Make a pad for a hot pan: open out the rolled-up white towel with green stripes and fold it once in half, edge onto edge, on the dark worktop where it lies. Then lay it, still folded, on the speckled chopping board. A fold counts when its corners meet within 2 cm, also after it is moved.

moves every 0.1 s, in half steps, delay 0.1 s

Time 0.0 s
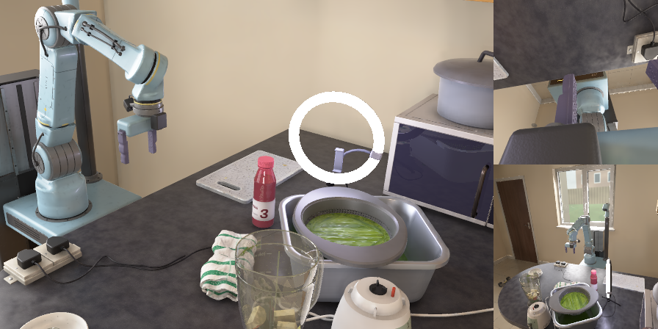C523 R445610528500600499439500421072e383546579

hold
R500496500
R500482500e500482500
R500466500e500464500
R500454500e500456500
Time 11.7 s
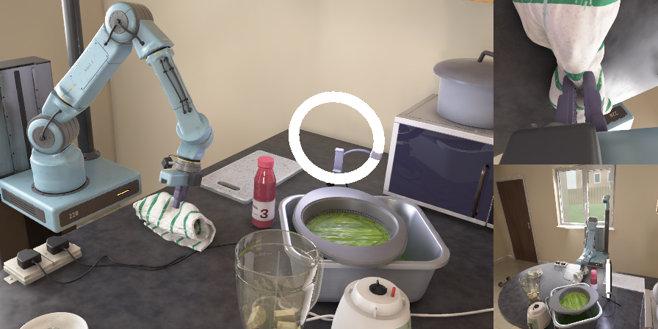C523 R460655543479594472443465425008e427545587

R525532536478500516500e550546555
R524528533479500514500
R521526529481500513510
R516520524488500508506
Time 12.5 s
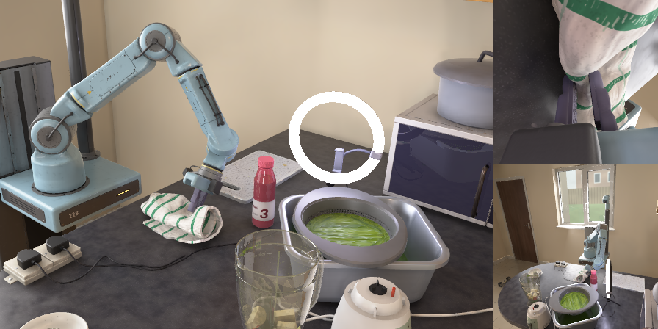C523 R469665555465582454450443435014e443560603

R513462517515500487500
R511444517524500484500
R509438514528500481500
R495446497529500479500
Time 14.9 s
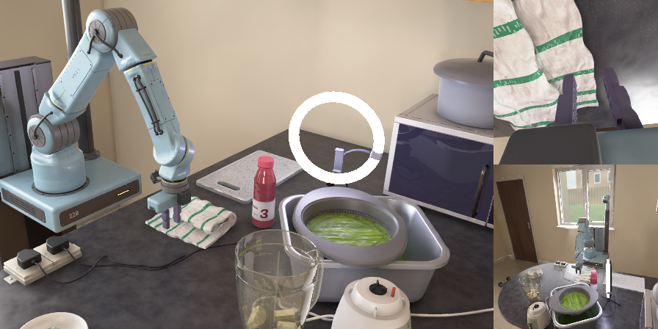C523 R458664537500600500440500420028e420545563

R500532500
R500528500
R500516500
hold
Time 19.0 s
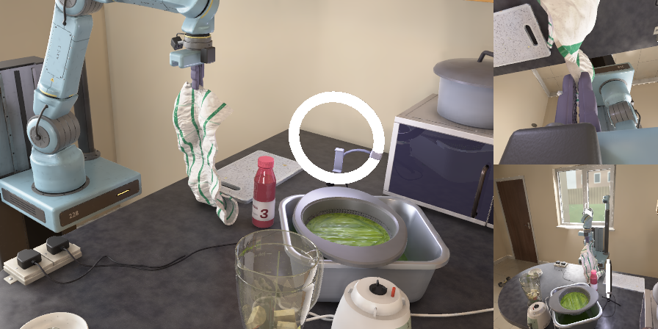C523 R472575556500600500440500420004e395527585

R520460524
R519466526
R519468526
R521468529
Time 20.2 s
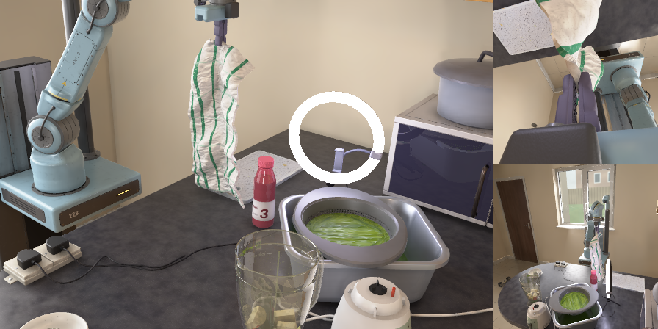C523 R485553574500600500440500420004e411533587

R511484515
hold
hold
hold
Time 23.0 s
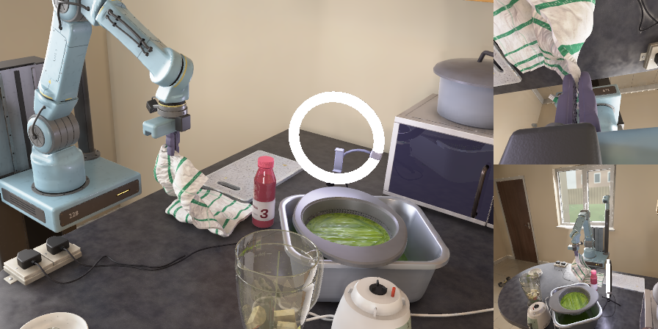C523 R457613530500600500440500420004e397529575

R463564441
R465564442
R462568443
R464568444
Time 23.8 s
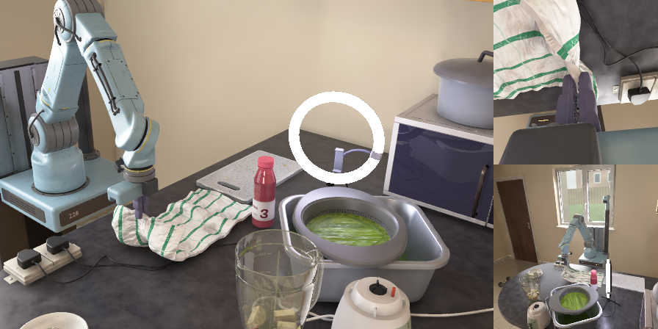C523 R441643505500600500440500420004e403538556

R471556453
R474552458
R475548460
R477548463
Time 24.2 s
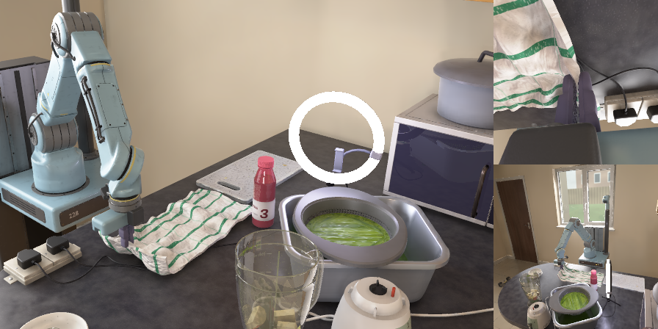C523 R435655496500600500440500420004e404545545

R479546465
R480544467
R481536472
R489520483
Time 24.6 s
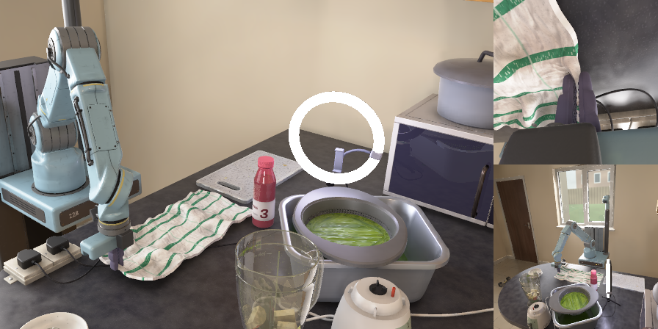C523 R430665488499600500440500420004e405552537

hold
R500500500500500500500
hold
R500500500
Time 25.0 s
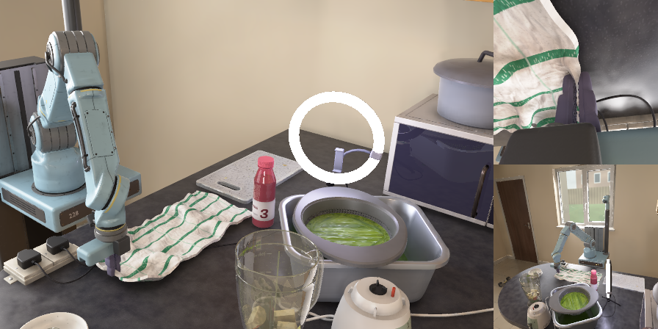C523 R429666487500600500440500420004e404554534

hold
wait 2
R502498502500500500511
R503498505500500500526
R505496507
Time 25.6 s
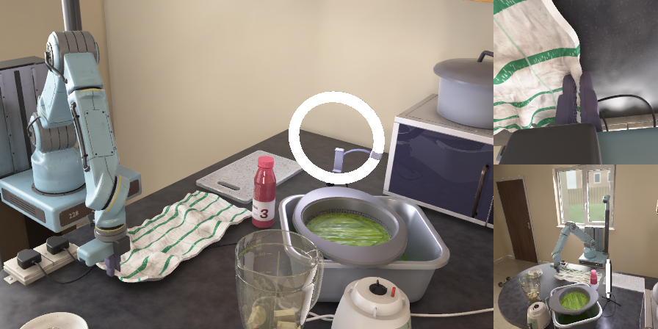C523 R429666487500600500440500420008e404554534

R505490505500500500518
R504472503500498500500
R501450504500494500500
R505432513500492500500
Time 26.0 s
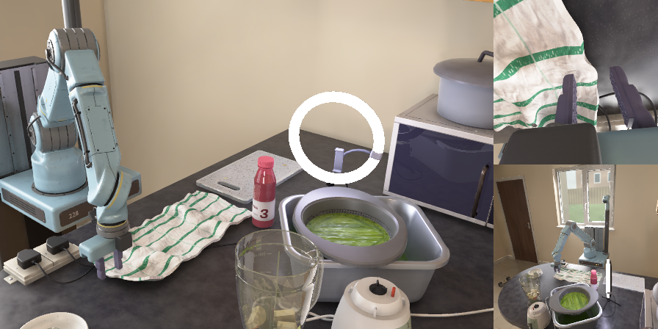C523 R430663488500600500440500420036e404552536

R515426526500490500500
R529446549
R541474571
R546494583
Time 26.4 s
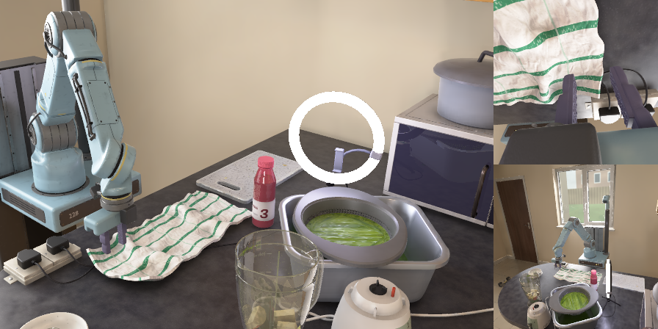C523 R433650494500600500445500417036e401544545

R546500583
R546502585
R546502585
R546500585
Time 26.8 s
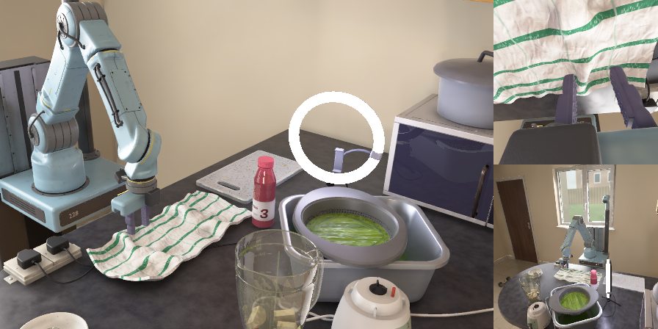C523 R444649512500600500445500417036e406540555

R546502583
R548502583
R546502583
R546500585
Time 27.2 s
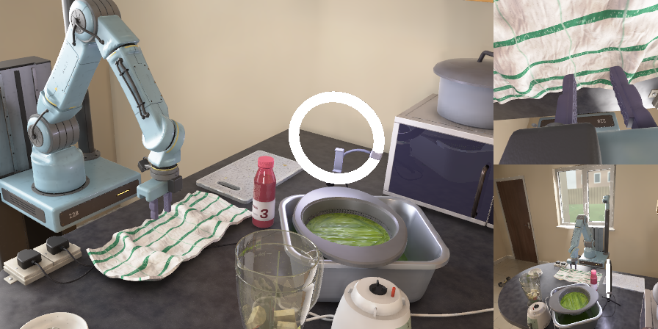C523 R455649530500600500445500417036e411539564

R546500583
R546502583500498500500
R546502583
R546502583
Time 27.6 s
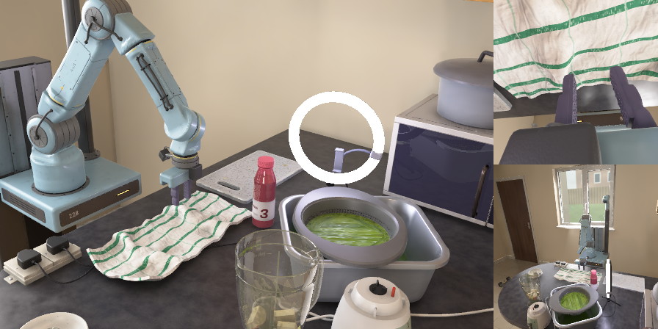C523 R465650548500600500445500416036e416539574

R548500585
R546502585
R544502582
R545502581
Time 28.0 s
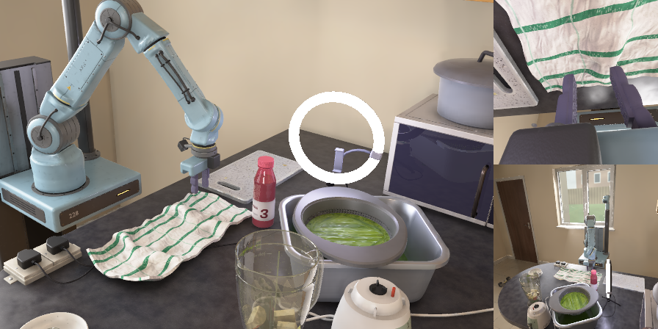C523 R476650566500600500445500416036e421541583

R542500574
R532502555
R521500537
R509500518
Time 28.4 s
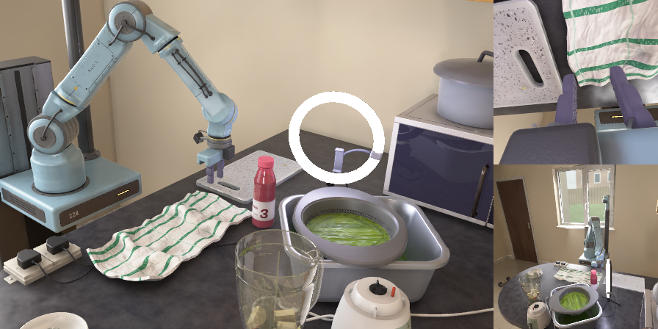C523 R485650581500600500445500416036e426543590

hold
hold
R500500498
hold
hold
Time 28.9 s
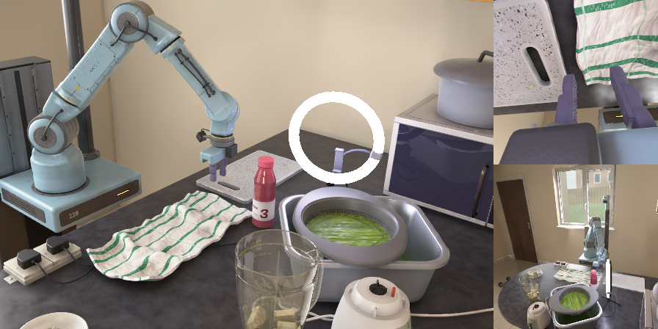C523 R486650583500600500445500416036e427544592

R507524497e519514506
R513550495e534530503
R515560495
R511554494
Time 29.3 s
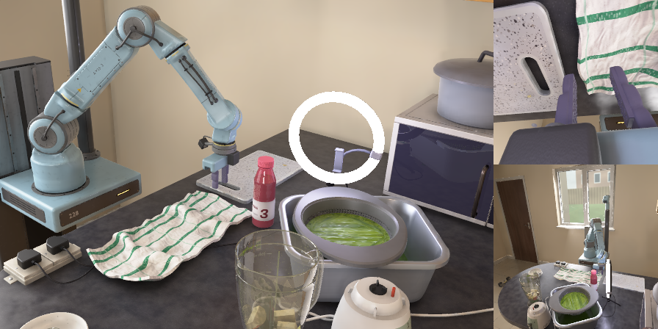C523 R488657582500600500445500416036e431547592

R507546497
R504540499
R500536500
R498532500500500500491
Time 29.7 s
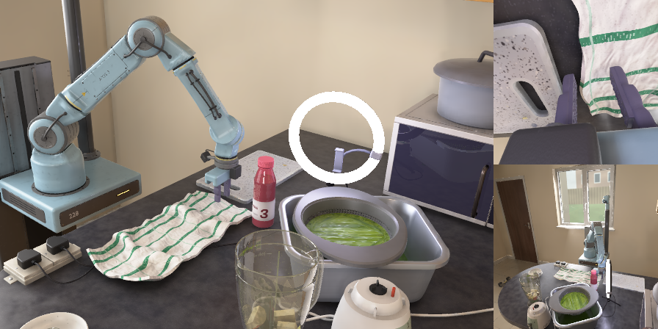C523 R489667582500600500445500416036e437553591

R498520498
R497508495500500500484
R497502495
R497502495500500500490
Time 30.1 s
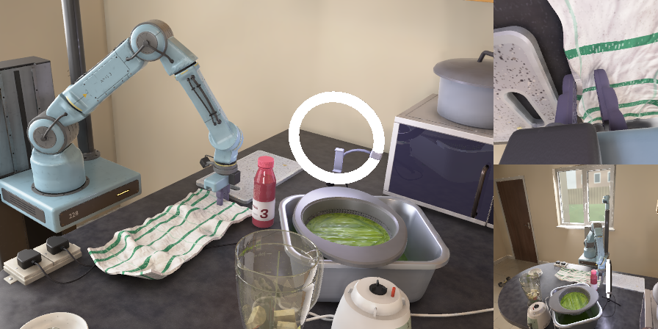C523 R489670581500600500445500416019e439555590

R497504495
R497502495500500500487
R497504495
R497504495
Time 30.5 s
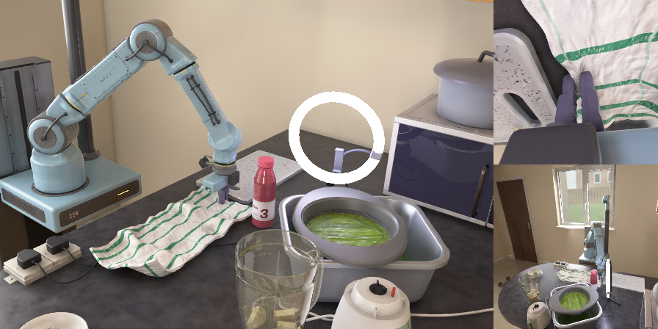C523 R488670580500600499445499416005e439555590

hold
R498504498
hold
hold
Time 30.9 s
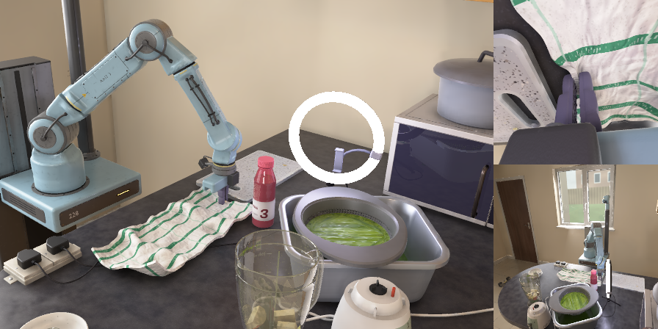C523 R488670579500600499445499416004e438555589

hold
hold
R493480493
R491452486
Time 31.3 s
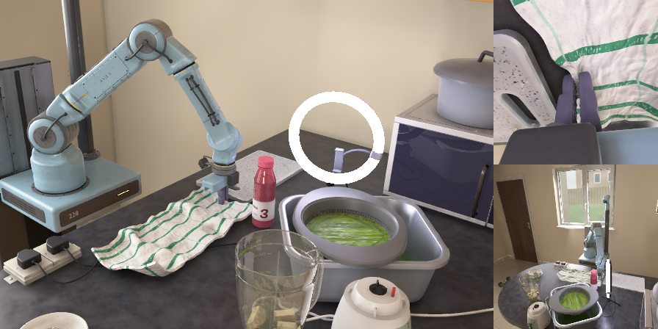C523 R488670579500600499445499416004e438555589

R486424479
R485412473
R477414461
R470424449
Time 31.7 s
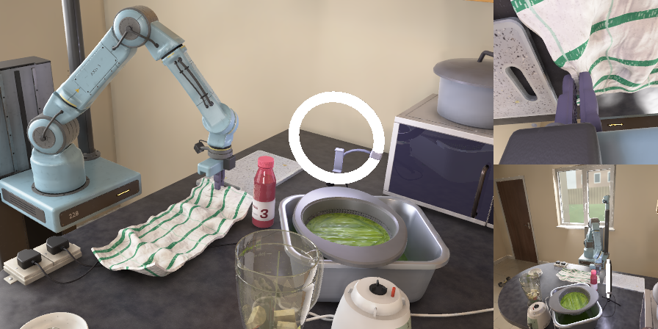C523 R484653574500600499445499416004e429546588

R460438435
R456452424
R453464419
R451472419
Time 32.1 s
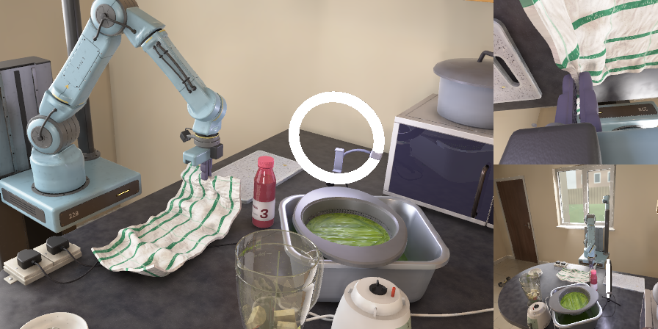C523 R475641560500600500445500416004e418538583

R448482416
R448492414
R448498414
R448500414
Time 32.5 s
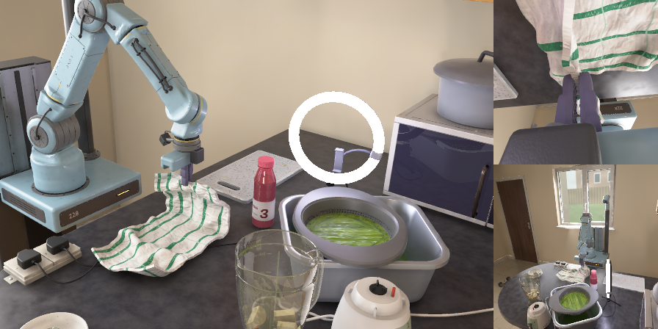C523 R464637542500600500445499416004e410535576

R450500416
R453502421
R457504428
R462504437
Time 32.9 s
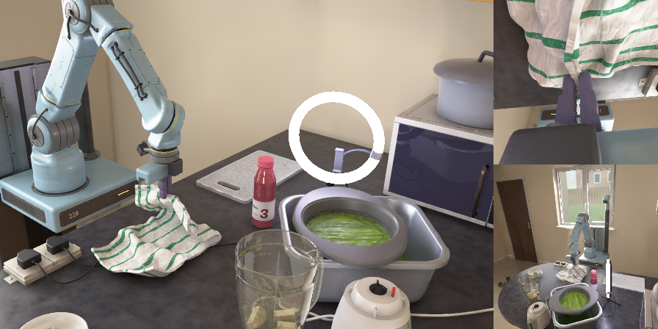C523 R452638524500600500445499416004e406535568

R465504442
R465506442
R465506442502500498500
R465506442
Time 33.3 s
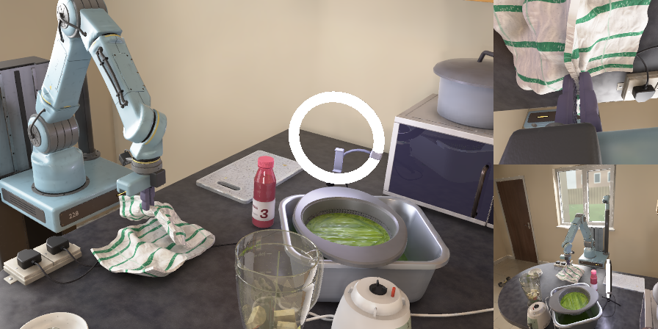C523 R444639512500600500445499416004e403537561

R468506447
R474506456
R485502474
hold
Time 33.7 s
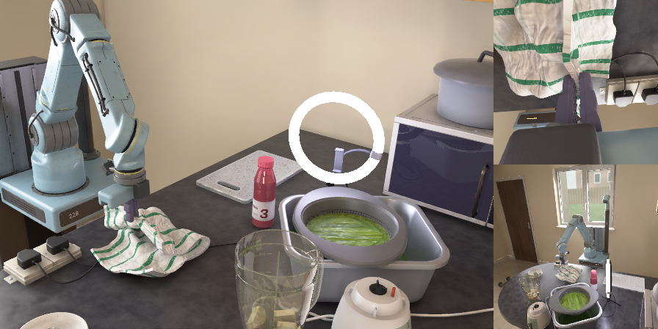C523 R438640501500600500445500416004e401539554

hold
R500500500
hold
hold
R498514498
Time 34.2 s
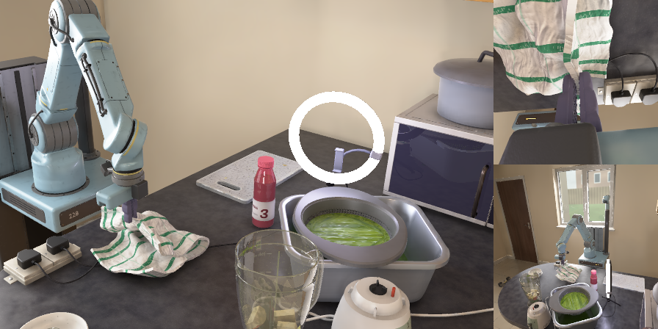C523 R437640501500600500445500416004e401539554

R495536493
R492552488
R493560486
R493556486
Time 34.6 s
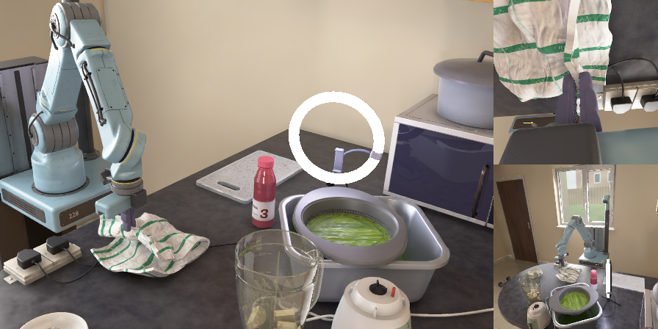C523 R436646500500600500445500416004e403542550

R494550489
R494546491
R494546491
R492540488
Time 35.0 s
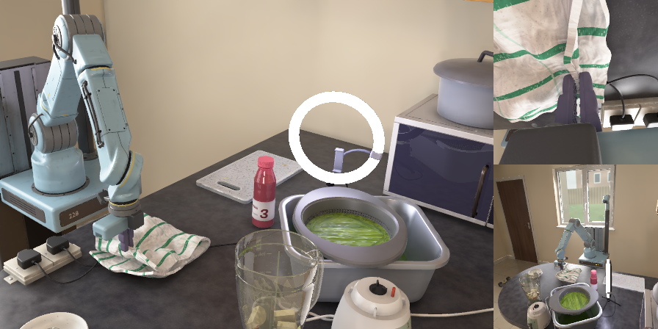C523 R435658497500600500445500416004e406547544

R491532486
R493518486
hold
R498500500
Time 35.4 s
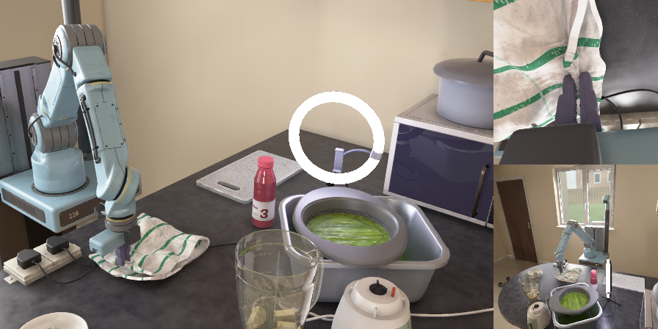C523 R433665494500600500445500416004e407551539

R500500500
hold
R500500500
hold
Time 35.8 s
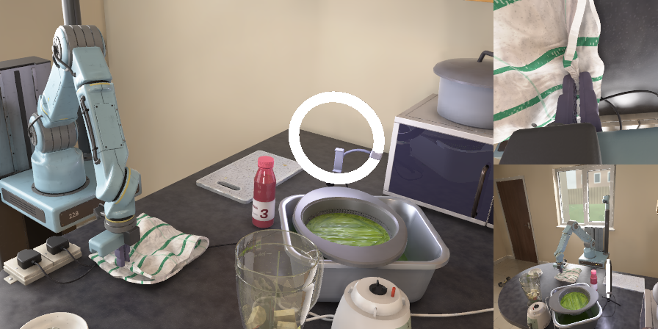C523 R433665494500600500445500416004e407551539

hold
R502500502500502500511
R503498505500502500526
R505494505500500500500
R505490505500500500522
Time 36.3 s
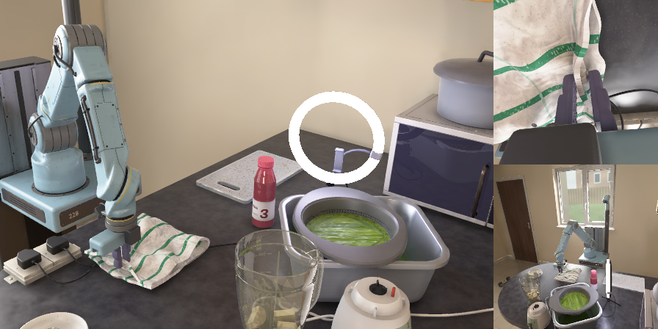C523 R433665495500600500445500417020e407551539

R503472505
R501450504
R502428509
R509420518
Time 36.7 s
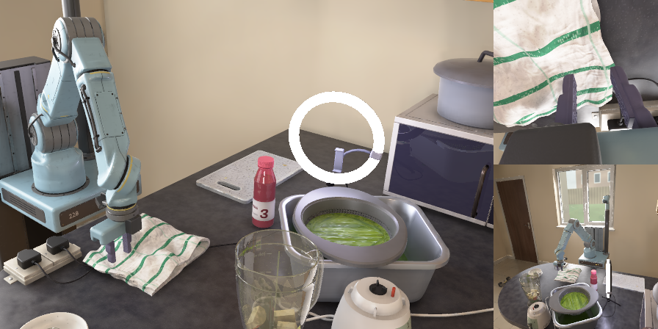C523 R434657496500600500445500417036e406548543

R522440543
R533468570
R540490584
R540500586
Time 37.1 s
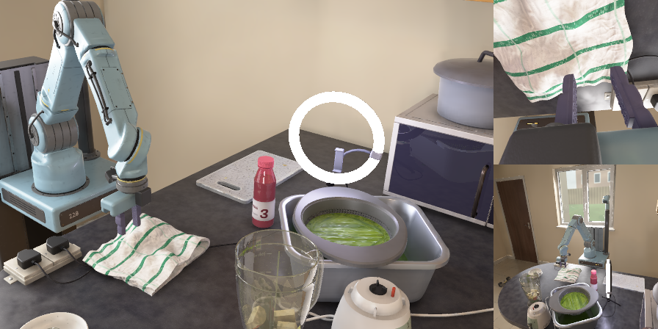C523 R440646507500600500445500417036e403540553

R539506588
R541506588
R539506588
R539504581
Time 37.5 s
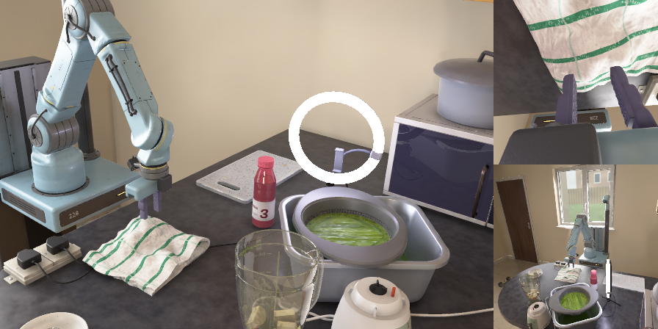C523 R449647525500600500445500417036e407537563

R531504568
R521504547
R511502525
hold
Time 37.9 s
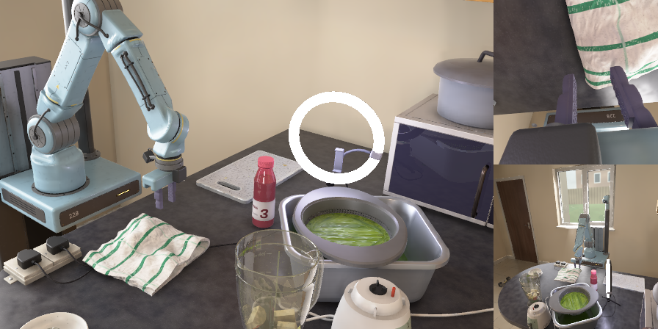C523 R455648538500600500445500417036e410537570

hold
hold
R485512511500500500514
R471524523
R462530527
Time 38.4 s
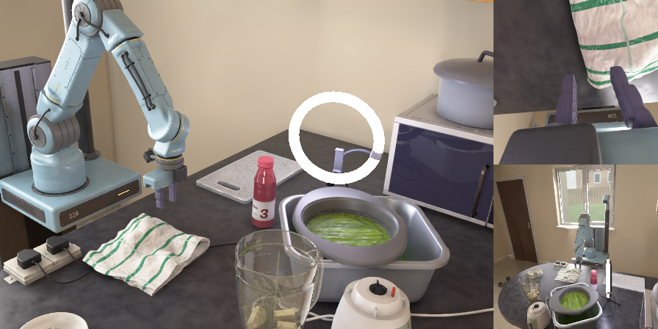C523 R454648539500600500445500417036e410537571

R464534527
R475534523
R491530516
R500530512
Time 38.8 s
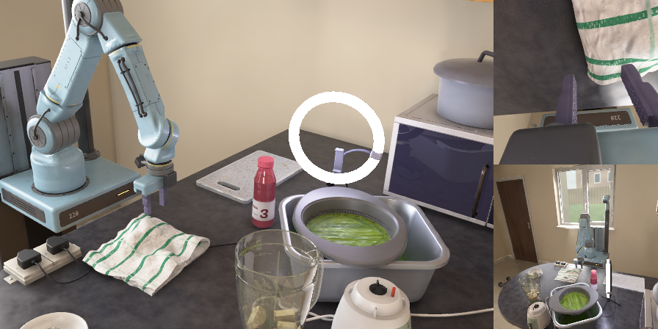C523 R447655545500600500445500417050e410537571

R504530511
R506526511
R507522514
R509518516
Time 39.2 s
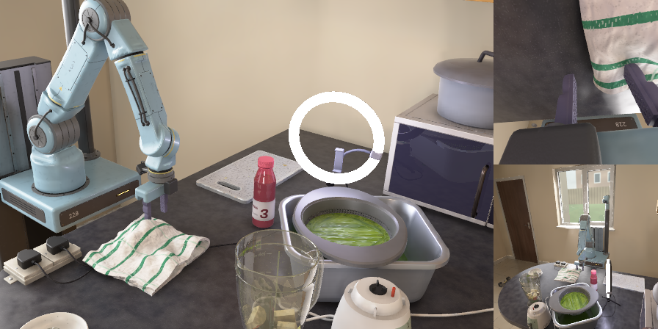C523 R448662548500600500445500417050e415540570

R509514514
R506508509
hold
hold
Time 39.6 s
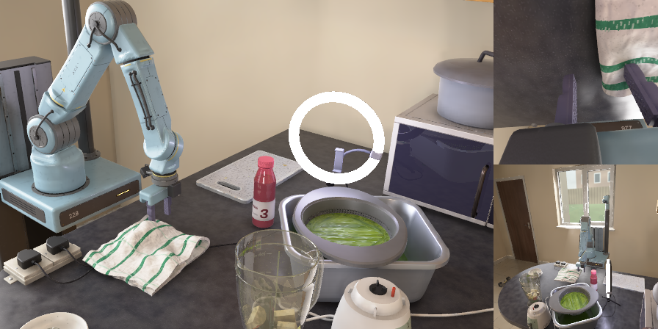C523 R450665550500600500445500417050e418541570

hold
R503502505
R508502512
R509502514
R508502512
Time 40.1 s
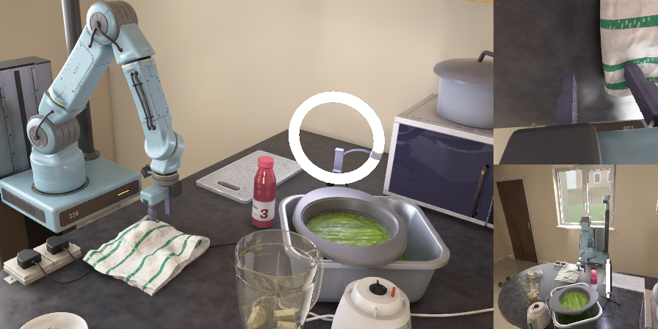C523 R451665552500600500445500417050e419542571

R505502507
hold
hold
hold
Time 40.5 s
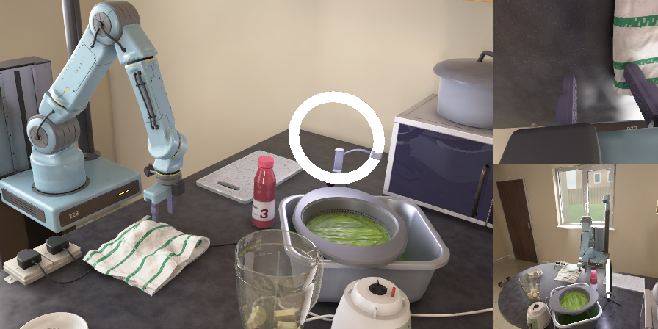C523 R452665553500600500445500417050e419542572

R499476496500500500494
R498452489
R496436479
R494438468
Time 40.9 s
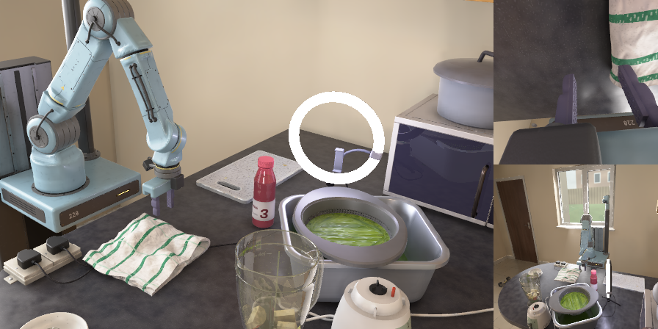C523 R451658552500600500445500417044e416539574

R488458449
R483480435
R483500435
R484514450
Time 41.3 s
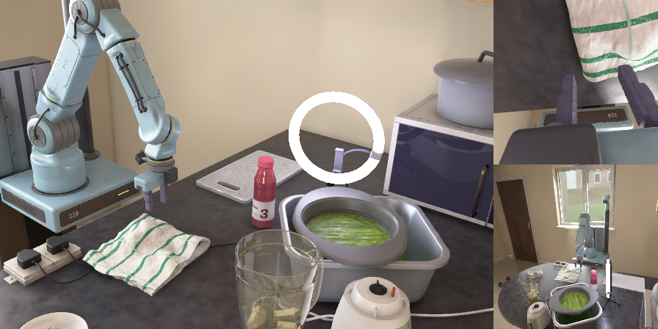C523 R448651540500600500445500417044e408535571

R492528470
R498540487
R500544498
R498544500
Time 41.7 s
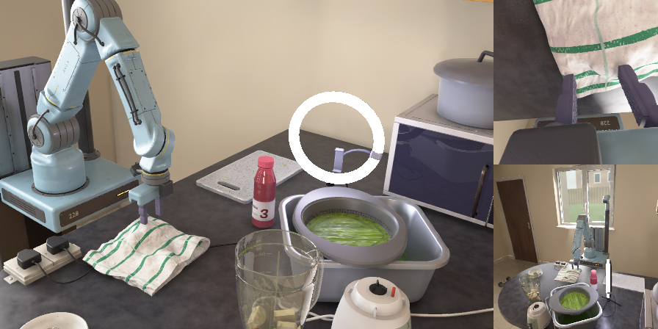C523 R447657535500600500445500417044e410539565

R498542500
R500538500500500500489
R497524495
R494508491500500500479
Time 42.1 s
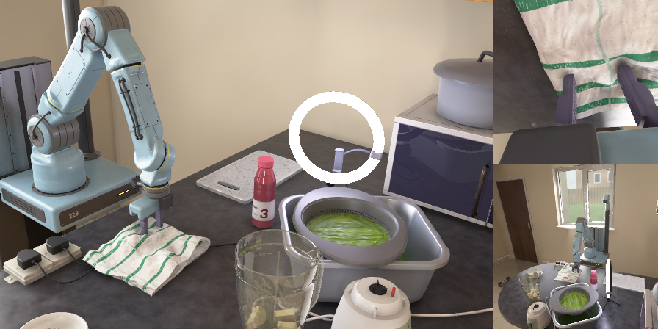C523 R446666535500600500445500417040e416544561

R492500488
R492498488500500500488
R492500488
R492500488500500500484
